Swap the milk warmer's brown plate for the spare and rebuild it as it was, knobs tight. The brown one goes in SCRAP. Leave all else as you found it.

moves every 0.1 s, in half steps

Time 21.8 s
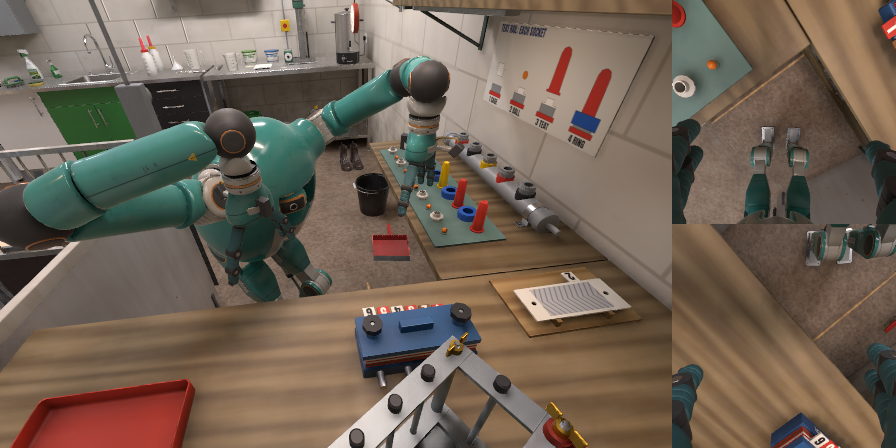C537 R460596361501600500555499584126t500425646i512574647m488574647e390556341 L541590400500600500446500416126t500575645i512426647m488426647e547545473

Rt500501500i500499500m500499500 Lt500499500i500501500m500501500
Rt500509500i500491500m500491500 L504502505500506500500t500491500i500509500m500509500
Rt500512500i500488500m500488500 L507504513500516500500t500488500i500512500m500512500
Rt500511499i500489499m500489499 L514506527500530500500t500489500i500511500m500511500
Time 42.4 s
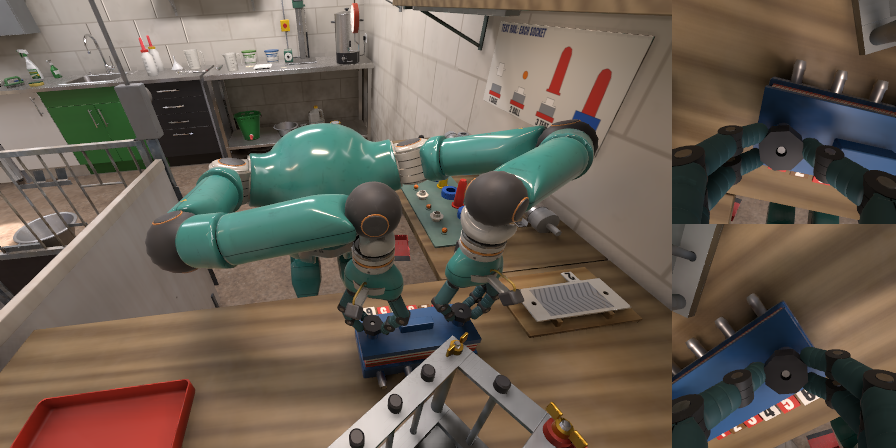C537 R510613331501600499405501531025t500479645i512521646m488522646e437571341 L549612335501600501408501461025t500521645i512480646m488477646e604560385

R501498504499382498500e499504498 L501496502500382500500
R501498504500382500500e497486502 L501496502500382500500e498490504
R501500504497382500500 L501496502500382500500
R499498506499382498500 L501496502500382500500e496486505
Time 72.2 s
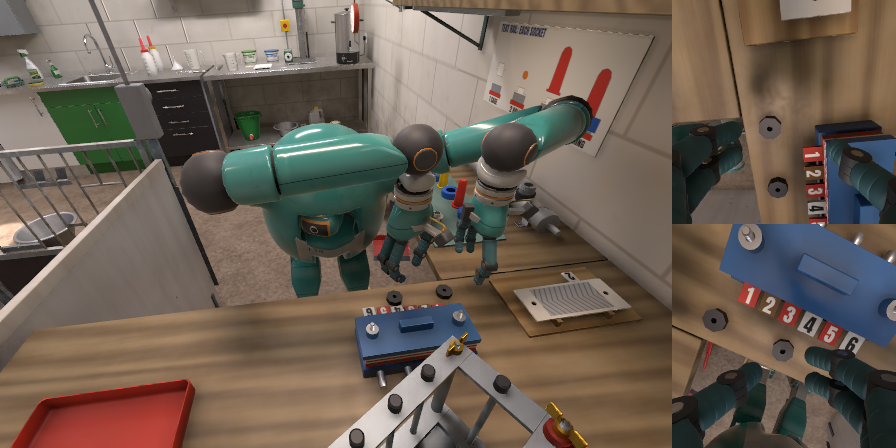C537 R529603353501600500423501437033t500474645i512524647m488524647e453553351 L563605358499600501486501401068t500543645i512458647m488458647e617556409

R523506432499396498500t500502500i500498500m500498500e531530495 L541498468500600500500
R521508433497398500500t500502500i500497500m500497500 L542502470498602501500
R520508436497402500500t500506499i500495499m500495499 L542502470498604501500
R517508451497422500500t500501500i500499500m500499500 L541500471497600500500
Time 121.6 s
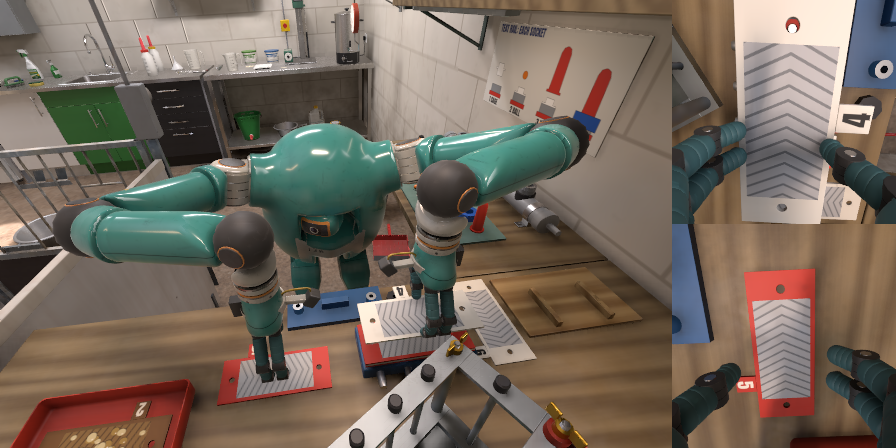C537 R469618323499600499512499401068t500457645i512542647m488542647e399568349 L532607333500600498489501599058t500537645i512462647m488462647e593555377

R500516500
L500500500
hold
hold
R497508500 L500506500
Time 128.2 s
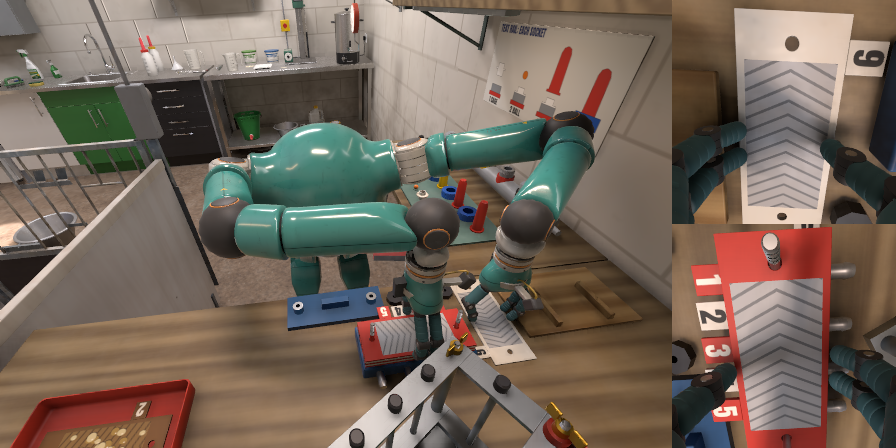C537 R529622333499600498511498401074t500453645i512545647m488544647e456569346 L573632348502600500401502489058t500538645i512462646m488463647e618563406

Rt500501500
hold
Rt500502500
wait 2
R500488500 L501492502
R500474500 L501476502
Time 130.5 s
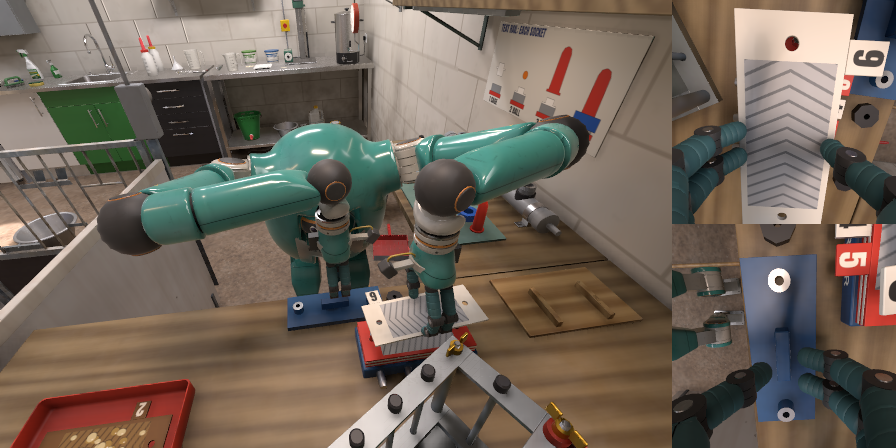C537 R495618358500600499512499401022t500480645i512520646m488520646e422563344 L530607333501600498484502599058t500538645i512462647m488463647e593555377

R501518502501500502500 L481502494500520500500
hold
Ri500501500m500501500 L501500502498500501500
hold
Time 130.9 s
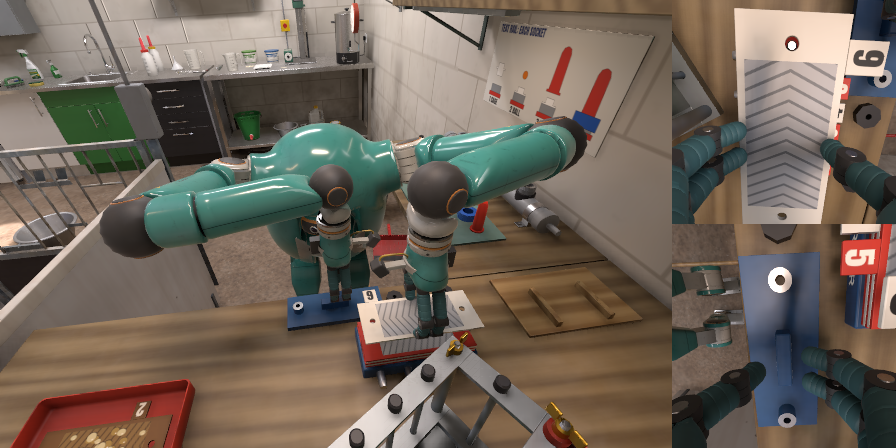C537 R495620358499600499512499401028t500477645i512522647m488522647e422565343 L529607333500600498489502599058t500538645i512462647m488463647e591555376

hold
R497506500 L500504500
R497514500 L502510499503500500500
R496524501 L500520497510500500500
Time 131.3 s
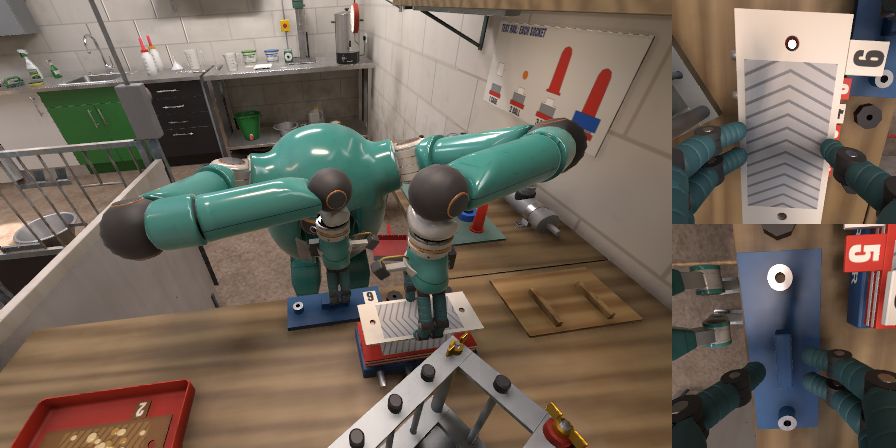C537 R494622358499600499512499401028t500477645i512522647m488522647e422565343 L529608333500600500489500599058t500538645i512462646m488463647e591555375

R494530499e493512497 L499526496516500501500
R493534497500502500500e493512497 L500532497
R493534500t500504500i500496500m500496500e496512498 L500532500
R496526501t500505500i500495500m500495500 L501532502497500500500
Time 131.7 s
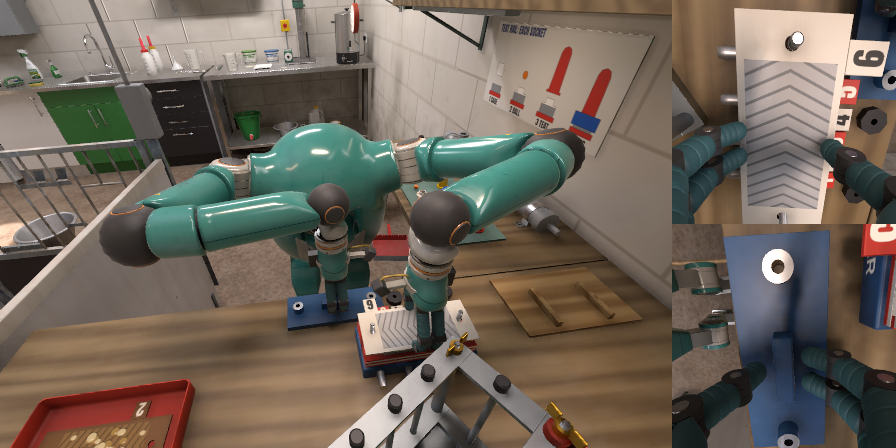C537 R493629358499600499511499401025t500479645i512521647m488521647e421568343 L529615332500600505489495599058t500538645i512462647m488463647e590559373

R496518501t500505500i500495500m500495500 L500528503493500500500
R497508500t500505500i500495500m500495500 L500520503490500500500
Rt500505500i500495500m500495500 L500514503490500500500
Rt500505500i500495500m500495500 Lt500476494i500518496m500518496
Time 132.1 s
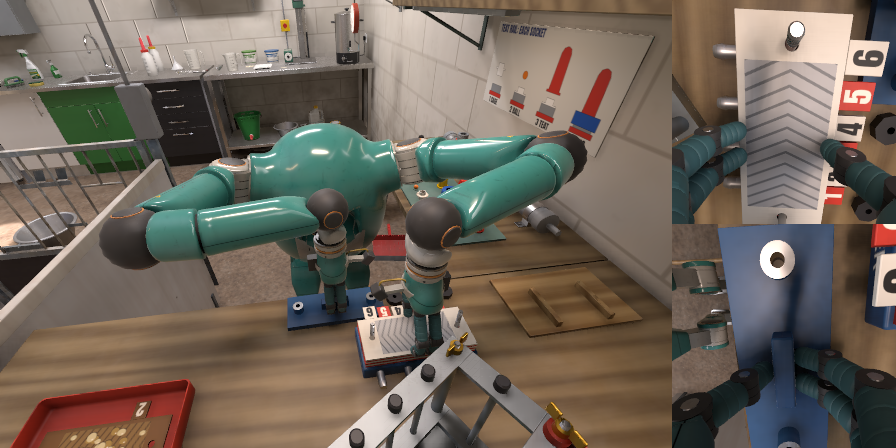C537 R492630358499600499511499401014t500484646i512515647m488515647e420570342 L529620333500600499489501599058t500538645i512462647m488462647e592560374

Rt500501500i500498500m500499500 L500502500497500500500t500493499i500504499m500504499
Rt500511495i500492496m500491496 Lt500506501i500495500m500494500
Rt500522488i500483492m500483492 Lt500508501i500493500m500493500
Rt500530482i500477488m500476488 Lt500510500i500492500m500492500
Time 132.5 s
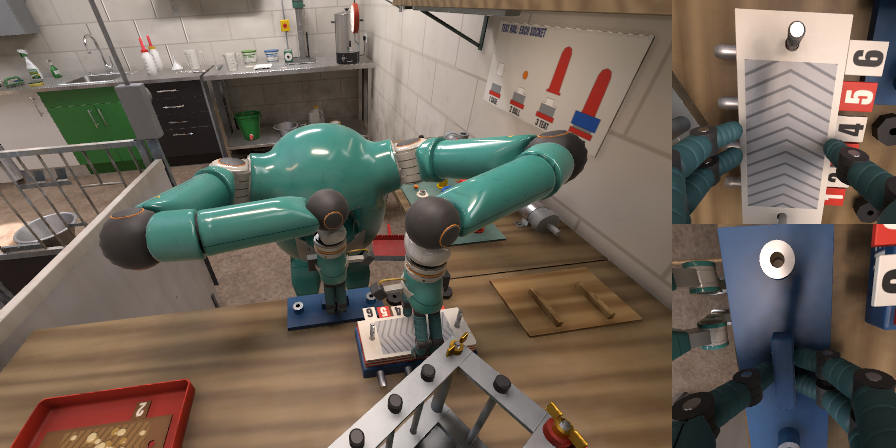C537 R492631358499600499511499401010t500486645i512514646m488514646e420570342 L529620332500600498489502599067t500542646i512458647m488458647e592560374

Rt500528483m500477489 Lt500508500i500496500m500496500
Rt500528484 Lt500506500i500499500m500499500
Lt500501500
Lt500498500
Lt500497500
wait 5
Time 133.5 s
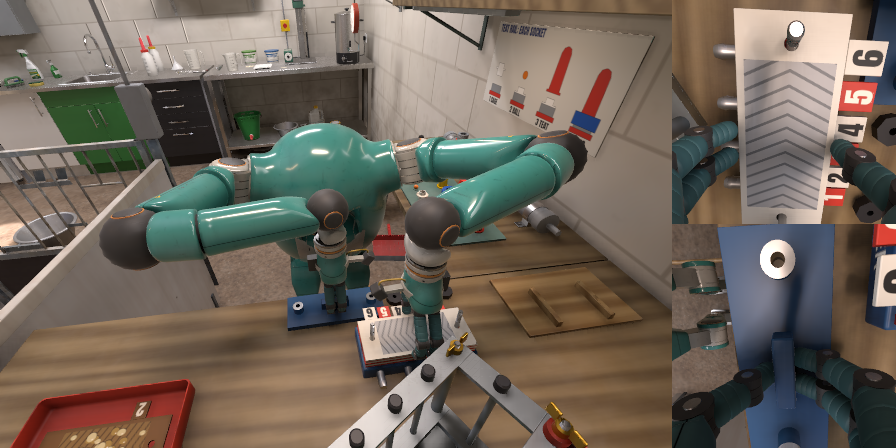C537 R492631358499600499511499401009t500487644i512513646m488514646e420570342 L529620333500600498489502599074t500546646i512455646m488455646e592560374

hold
hold
L500488500
R501494502 L500474500
R501484502 L500458500
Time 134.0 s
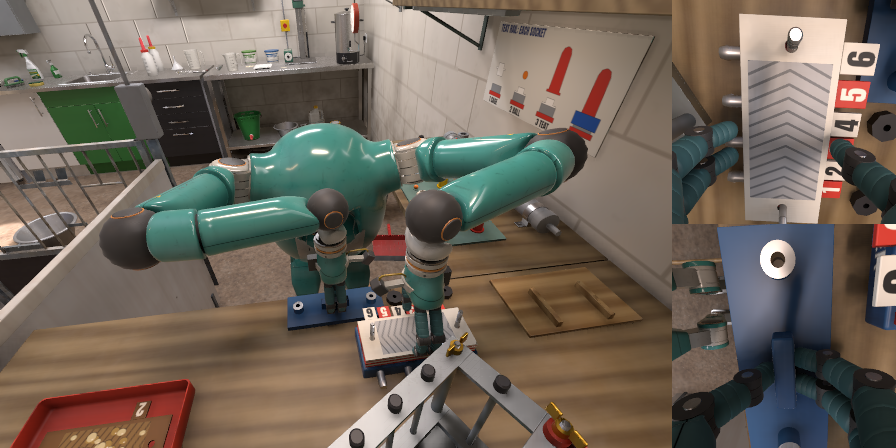C537 R492630358499600499511499401009t500487644i512513646m488514646e420570342 L529617332500600498489502599073t500546646i512455646m488455646e592559374

R500470500 L500450500
R500448500 L500448500e493474507
R500426500 L504454505500496500500t500496500i500504500m500504500
R500414500 L514468519500482500500t500488500i500512500m500512500
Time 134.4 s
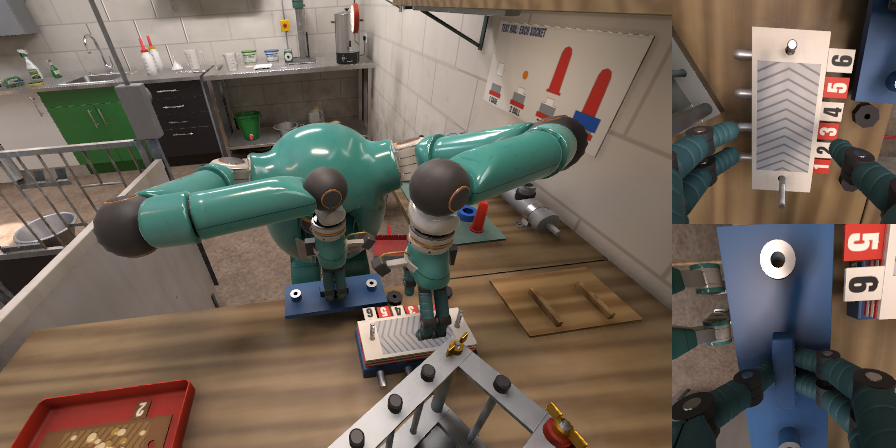C537 R493618358499600499511499401009t500487644i512513646m488514646e420564344 L530605333500600498486502599069t500544646i512457646m488457646e591555376

R503414500 L527486537502466499500t500488500i500512500m500512500
R513420493 L546494560502442499500t500497500i500503500m500503500
R526432484 L563498580502422499500t500487497i500511498m500511498
R551452465e550478504 L572500593501412502500t500496500i500503500m500503500e572494589
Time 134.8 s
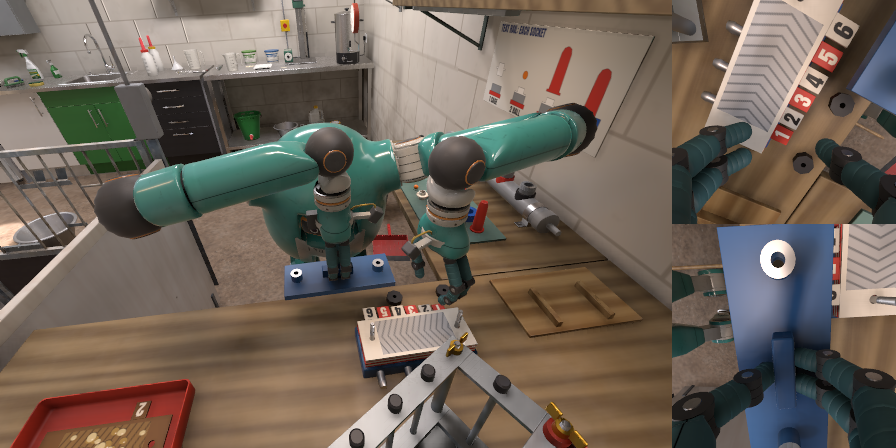C537 R495604356499600499511500401009t500487644i512514646m488514646e423557346 L539604345501600499449502586050t500534645i512467646m488466646e601553386

R577470449e573488502 L572504593501410502500t500485497i500512498m500512498e569498596
R595490437e592500501 L562516579503422500500t500503501i500499501m500499501e557510582
R601504432e600508505 L548530559503442500500
R597514433499500498500e597514509 L529544536502464499500
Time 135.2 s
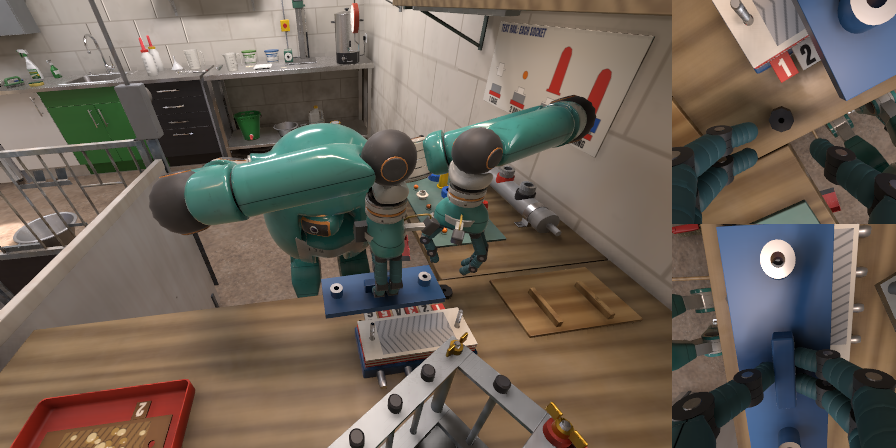C537 R517602342498600500511500401009t500487644i512514646m488514646e442557346 L553609363500600499409500542043t500531645i512471646m488470646e614555405

R587514440e587516514 L512548516502484499500
R562512456e567512514 L502540506
R539508472e543508511 L500530503500498500500i500499500
R518502487e519502506 L498516501
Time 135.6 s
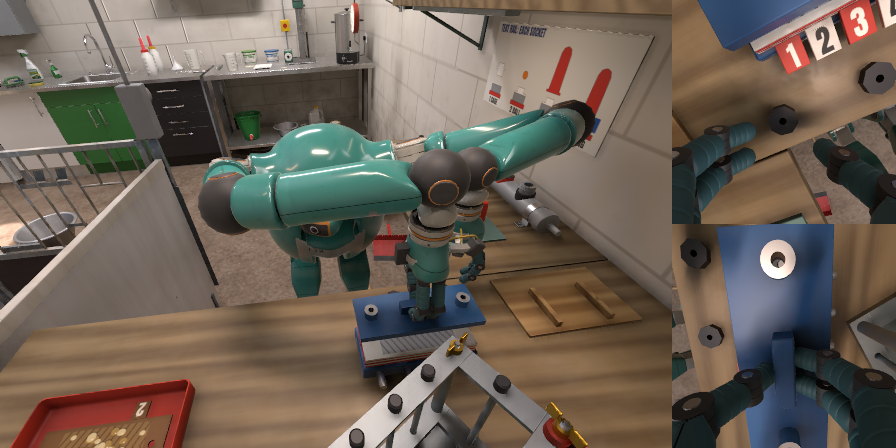C537 R529605333499600500511500401009t500487644i512514646m488514646e457560349 L554617365501600500407501538045t500532645i512469647m488469647e616557406

hold
R500498500 L500500500
hold
hold
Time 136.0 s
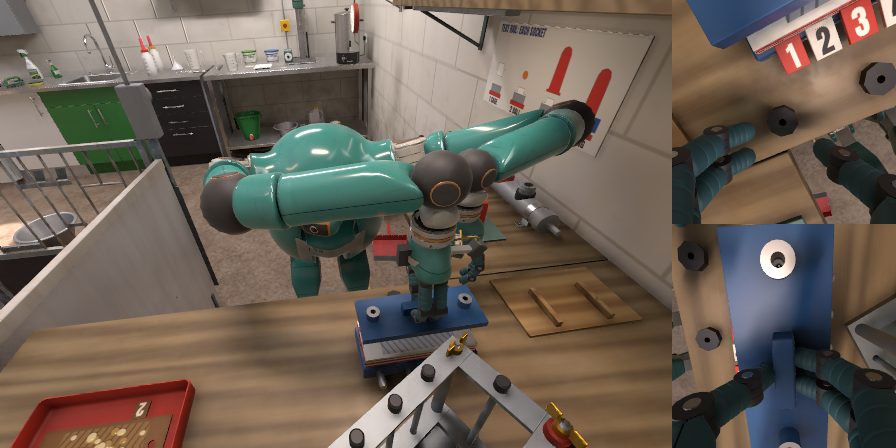C537 R529605333499600499511499401009t500487644i512514646m488514646e458560349 L554617365501600500407501538046t500532645i512469647m488469647e616558406

hold
R498496501
hold
hold
hold
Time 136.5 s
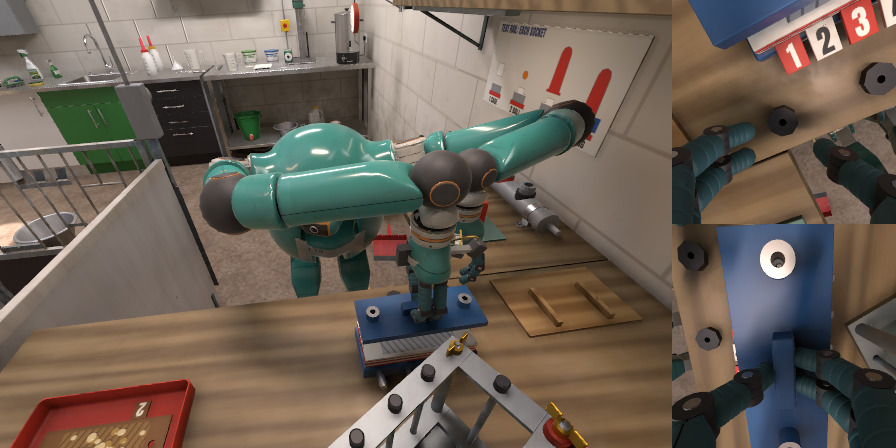C537 R529605333499600499511499401009t500487644i512514646m488514646e458560349 L554617365501600500407501538046t500532645i512469647m488469647e616558406

R501502502497500500500t500522488i500482492m500481491 L500510500t500498500i500502500m500502500
R501508502496498501500t500518491i500485494m500484493 L499520498t500494499i500504499m500504499
R500514500498498501500t500516493i500487495m500486494 L498532501t500498500i500502500m500502500
R499520498506500501500t500514494i500488495m500488495 L498542501m500500501
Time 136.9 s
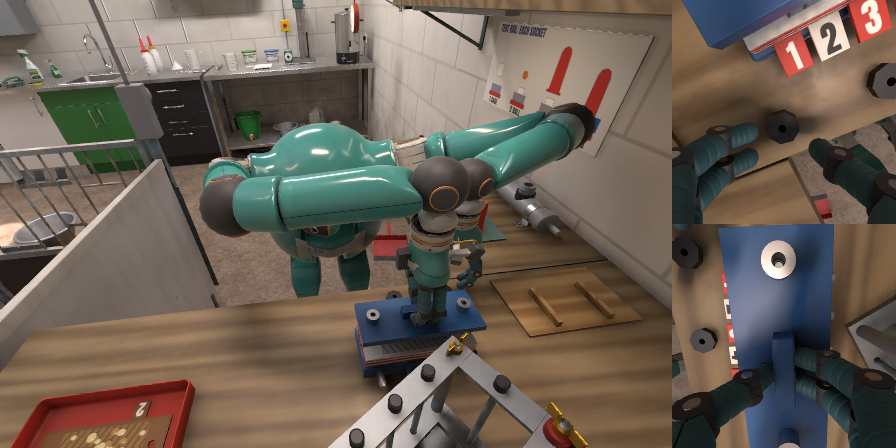C537 R529608333499600498512498401010t500486645i512514646m488514646e458561349 L554623365501600500407501538040t500529645i512471646m488472646e616559405

R499526498t500513495i500489496m500489496 L501546502m500499500
R500528500t500512495i500490496m500490496 L500544500
R501526502497500500500t500511495 L498534501t500501500
R500522503i500491497m500491497 L498524501t500496500i500504500m500504500
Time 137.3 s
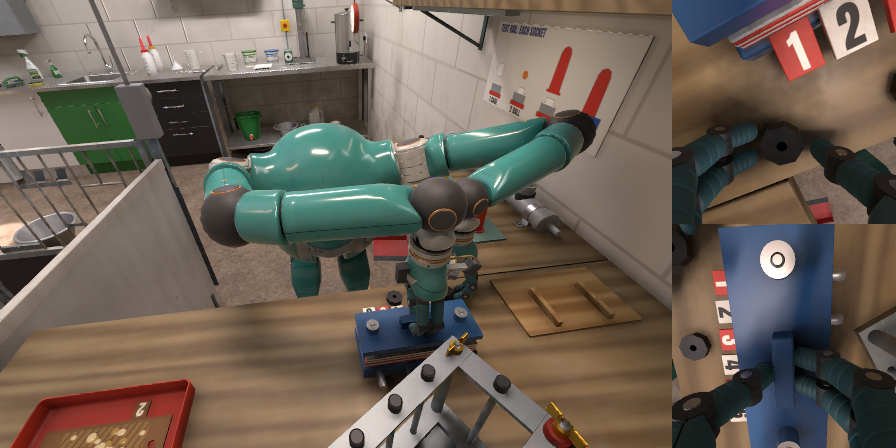C537 R529615333499600499512499401011t500486645i512514646m488514646e457564347 L554631365501600500407501538041t500530645i512471647m488471646e617562404

R498516501496500498500t500511496i500492497 L500512500t500489500i500512500m500511500
R498514501494500499500t500508497i500494498m500493498 L500504500t500489500i500512500m500511500
Rt500503499i500498499m500498499 Lt500495500i500504500m500504500
Rt500499500i500501500m500501500 Lt500497499i500501499m500501499
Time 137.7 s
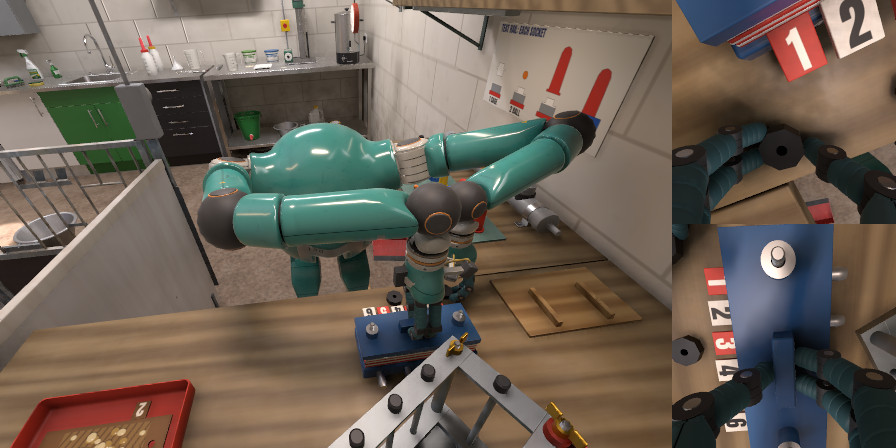C537 R529617333499600496512496401013t500485645i512515647m488515647e456565347 L554632365501600500407501538029t500523646i512478647m488477647e617562403

Rt500498500i500502500m500502500 Lt500493497i500504498m500504498
Rt500496500i500503500m500503500 Lt500490496i500507497m500507497
Rt500496500i500504500m500504500
Rt500492500i500507500m500507500 Lt500490497i500509498m500510498
Rt500493500i500506500m500506500 Lt500490497
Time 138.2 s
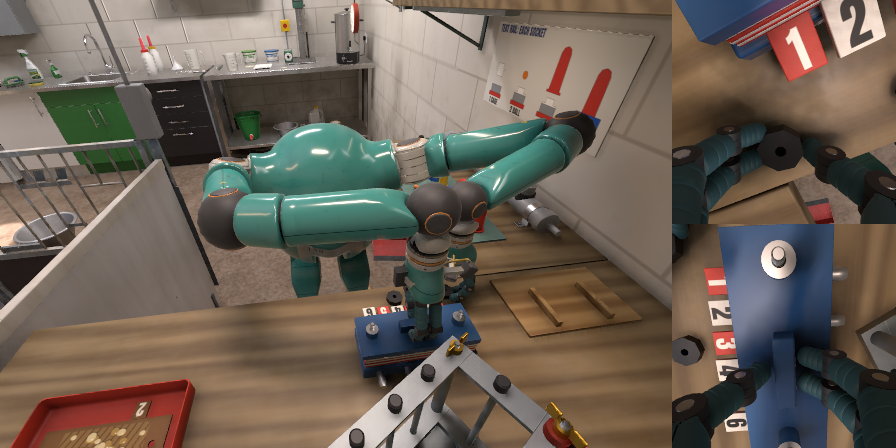C537 R529617333499600496512496401023t500480645i512520647m488520647e456565347 L554632365501600500407501538027t500522645i512478646m488477646e617562403

Ri500505500m500505500
hold
hold
hold
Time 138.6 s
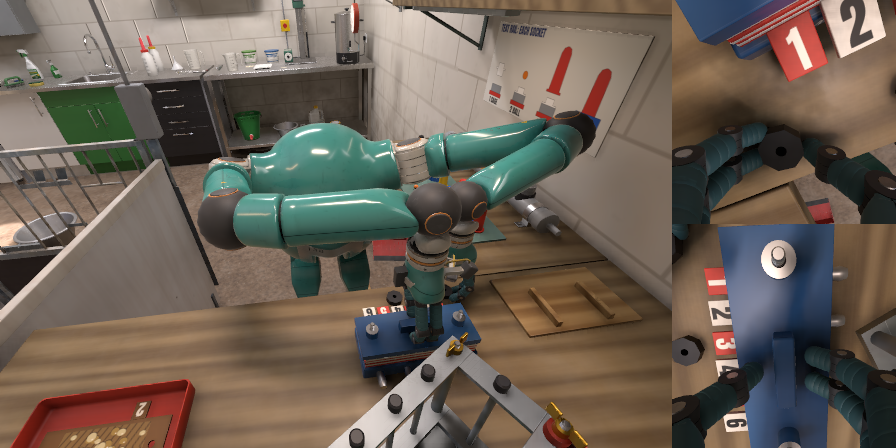C537 R529617333499600496512496401032t500475645i512524647m488524647e456566347 L554632365501600500407501538027t500522645i512479647m488478647e617562403

R500488500t500496500i500504500m500504500 L500486500
R500474500t500493500i500507500m500507500 L502472499500498500500
R501460502i500506500 L506452495500484500500
R498458504500504500500 L510434490500466500500e497476517
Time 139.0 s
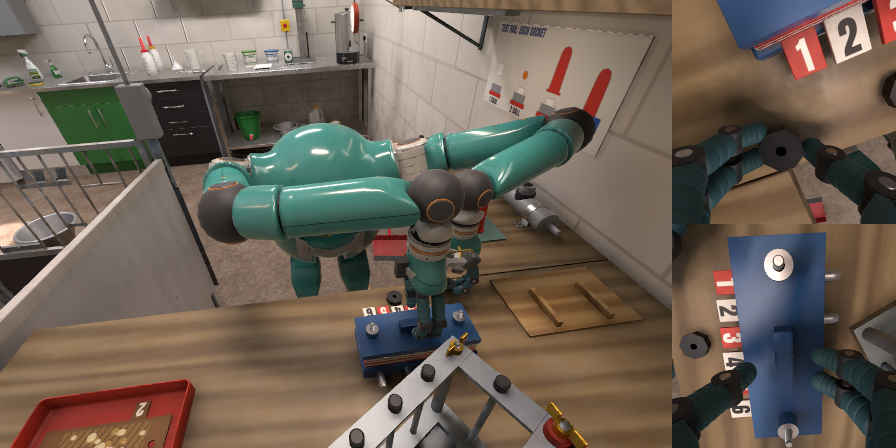C537 R529611334499600496511496401044t500469645i512530647m488531647e456563348 L555624364500600500404501530027t500522645i512479647m488478647e617561405

R491466511500518500500 L517422483500438500500
R478482521503536500500 L522418476500414500500
R469492539503566500500 L523422471500402500500
R467498556503590500500e460474499 L522432469502398499500
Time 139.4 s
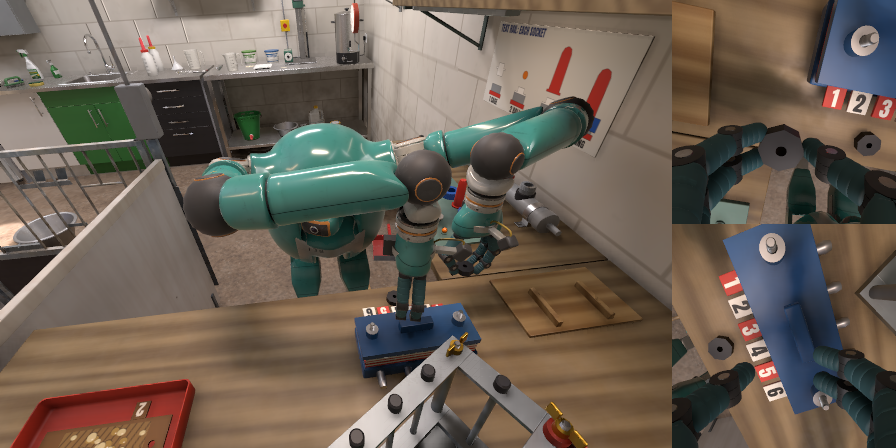C537 R524607340498600498474497403046t500468645i512531647m488531647e452559348 L559607359500600500406500466027t500522645i512479647m488478647e616556408

R474500566503602500500e469468505 L518450470502396499500
R489502570504606499500e484470509 L513468471500398497500
R506508570503604498500 L511486470500398497500
R519516568502598499500 L507498468500394497500e488486487
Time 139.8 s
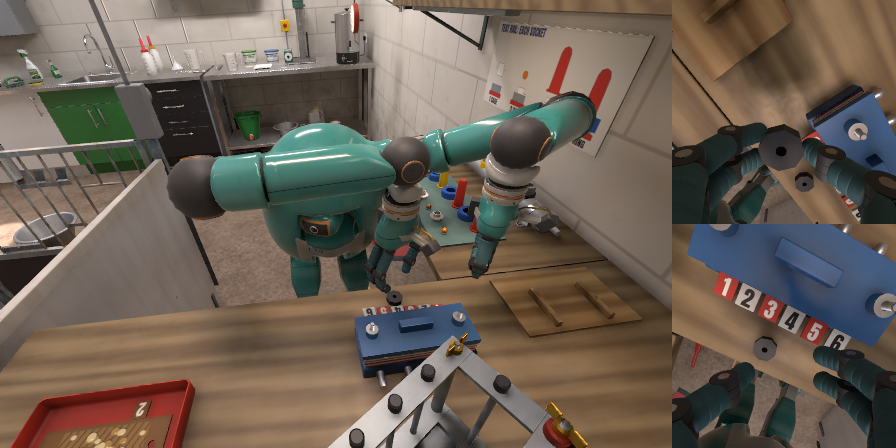C537 R523608355499600499414499449046t500468645i512531647m488531647e448553349 L562601352500600501457501410027t500522645i512479647m488478647e614553406

R520532552503576500500 L504506468500394500500e485486486
R517544534503550500500 L498504467499394498500
R511544515502524499500 L494506467499394498500
R504534502 L490506465499394498500
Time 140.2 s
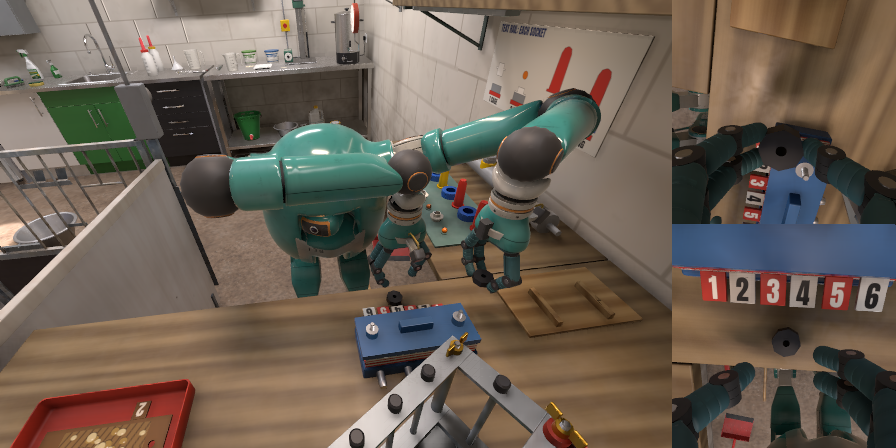C537 R526617361499600501402499478046t500468645i512531647m488531647e453553350 L562602345500600500536500407027t500522645i512479647m488478647e611551402

R500520500 L487508465500394500500e478486476
R500506500500500500500 L483508466500394500500e475482476
L478506466499392498500e473482473
R500500500 L475508466500394500500e470482472
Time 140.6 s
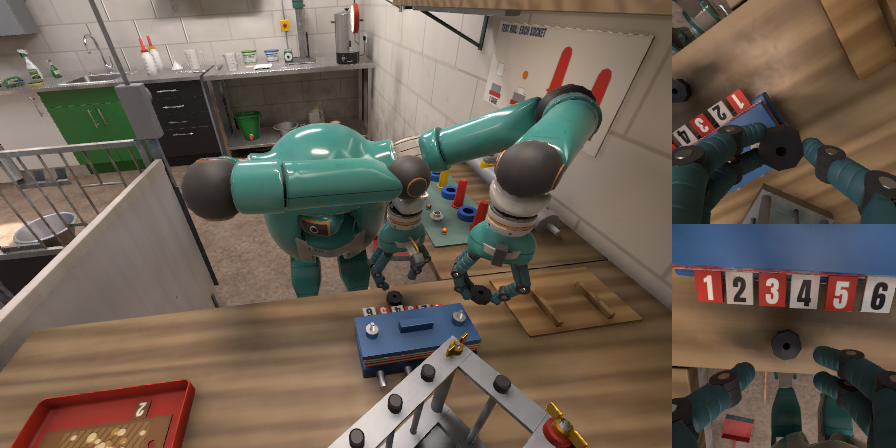C537 R526618362499600501402499478046t500468645i512531647m488531647e453554350 L558604338500600500588500452027t500522645i512479647m488478647e605548396

L471506467500398500500
L471504469500404500500
L478504476500428500500
L484502484500454500500
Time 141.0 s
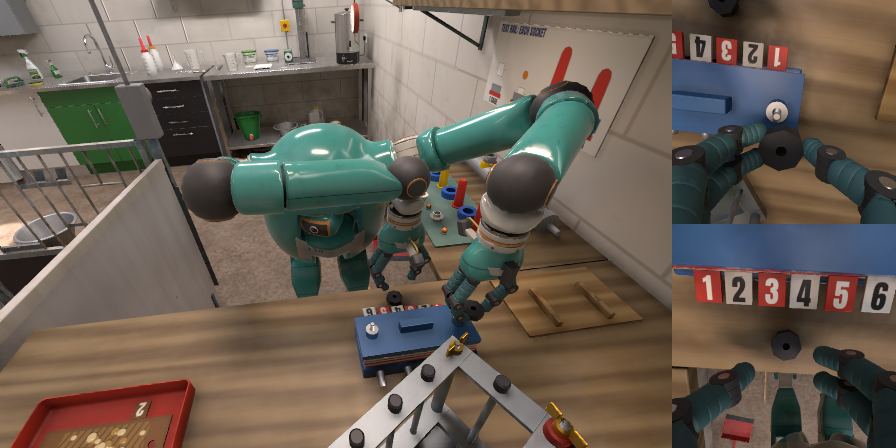C537 R526619362499600501402499478046t500468645i512531647m488531647e453554350 L552605332500600500598500518027t500522645i512479647m488478647e599545390

L493502493500476500500
hold
L500500500
hold
R500502500i500499500m500499500
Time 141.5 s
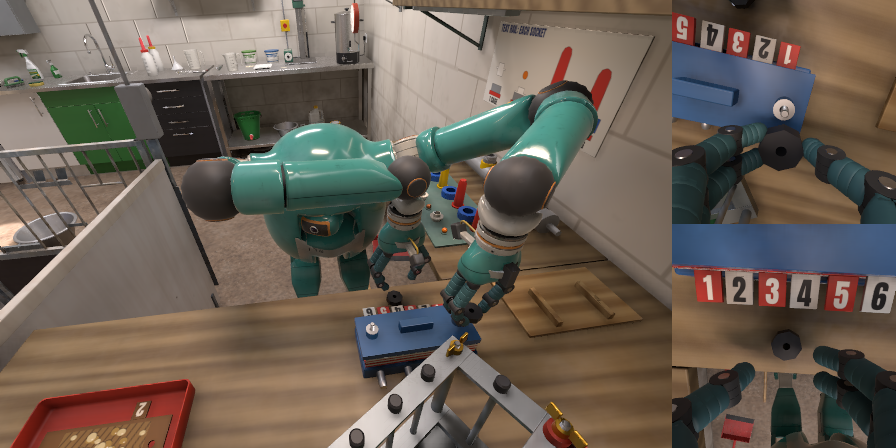C537 R526619362499600501402499478046t500468645i512531647m488531647e453554350 L551605331499600500596500528027t500522645i512479647m488478647e598544389

R500514500t500504499i500497499m500496499
R500528500t500502500i500498500m500498500
R500546500t500504499i500497499m500497499
R498558501t500500501i500500501m500500501
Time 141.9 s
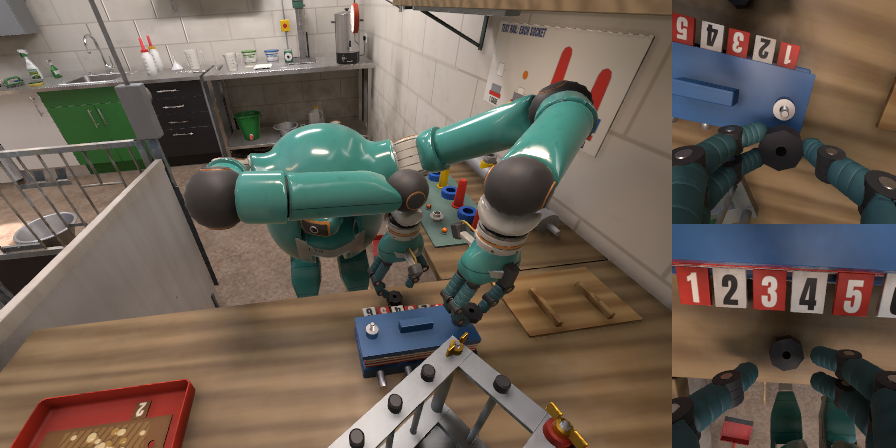C537 R526626362499600501402499478040t500471645i512529646m488529646e453557349 L551605331499600500596500528027t500522645i512479647m488478647e598544389

R500554500m500501500
R500540500t500502500i500497500m500497500
R500522500t500511500i500488500m500488500
Rt500512500i500487500m500488500
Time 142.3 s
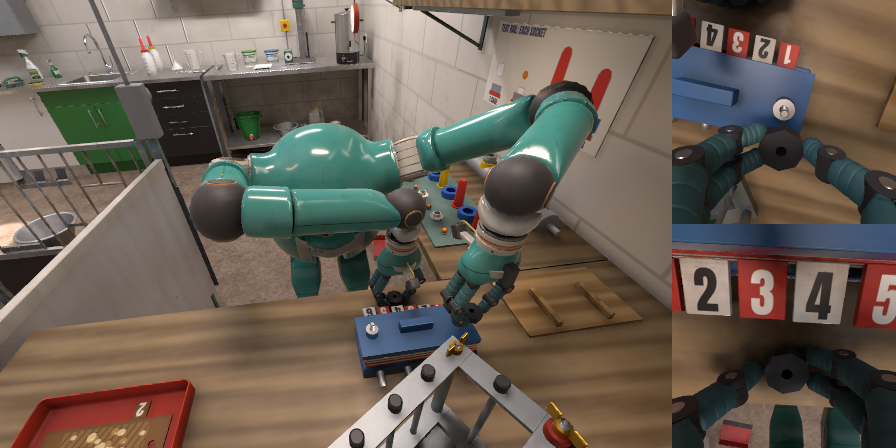C537 R526633362499600501402499478034t500474645i512525647m488525647e454562347 L551605331499600500596500528027t500522645i512479647m488478647e598544389

R500500500t500506500i500495500m500495500
Rt500503498i500498498m500499498
Rt500508496i500495497m500496497
Rt500510496i500492497m500493497
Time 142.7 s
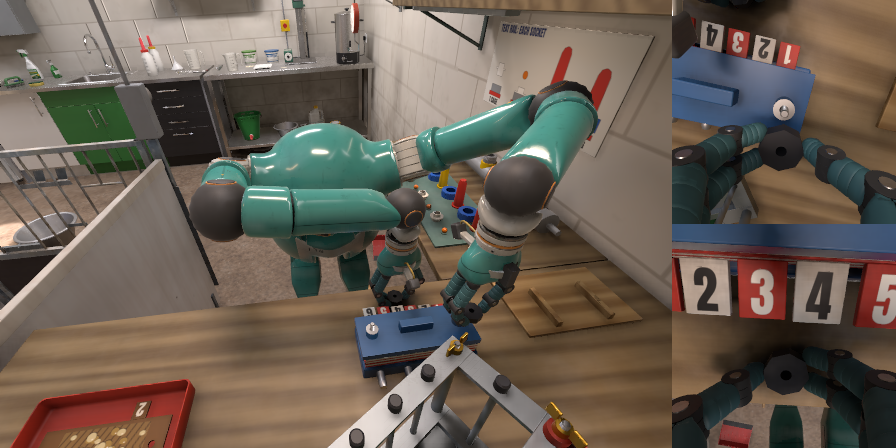C537 R526633362499600501402499478027t500478645i512523646m488522646e454562347 L551605331499600500596500528027t500522645i512479647m488478647e598544389

hold
Rt500510497i500491497m500492498
hold
hold
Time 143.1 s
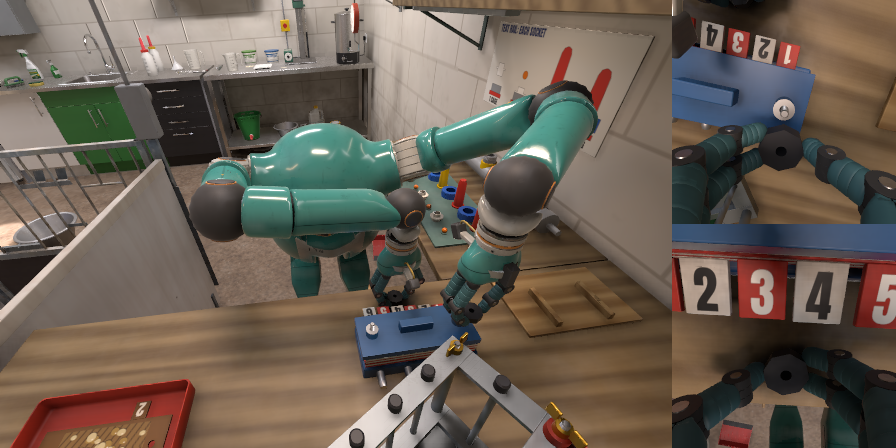C537 R526633362499600501402499478026t500478645i512522646m488521646e454562347 L551605331499600500596500528027t500522645i512479647m488478647e598544389

R500486500i500491498
R500470500
R500450500e495468511
R500432500
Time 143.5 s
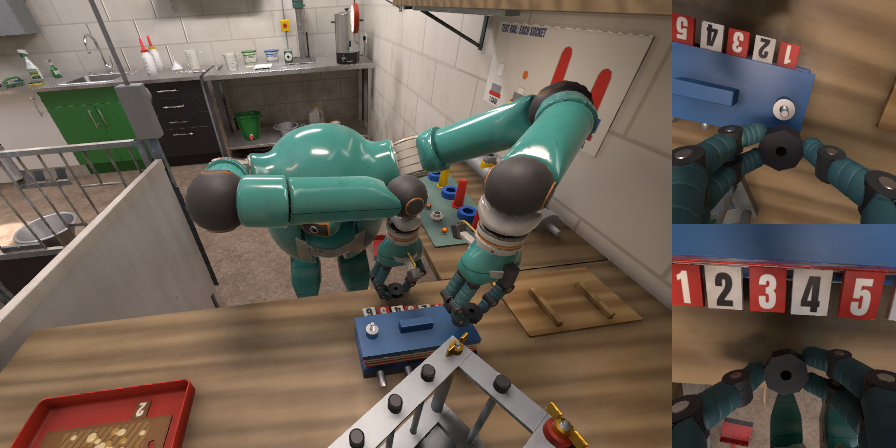C537 R526625362499600500402499478026t500478645i512522647m488521646e453558348 L551605331499600500596500528027t500522645i512479647m488478647e598544389

R499420498498496501500
R495416494498488501500
R490422483500464500500
R483432470500438500500
